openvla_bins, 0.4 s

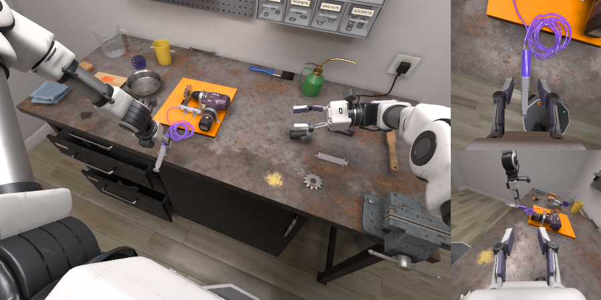R 216 -94 679, -96 2 27, 8 -92 38, 46. L -225 -23 791, 5 29 96, 99 9 -8, 46. Camera 673, 0 -60 -80

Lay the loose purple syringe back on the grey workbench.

128 128 128 128 128 128 122 125 119 82 128 128 128 123
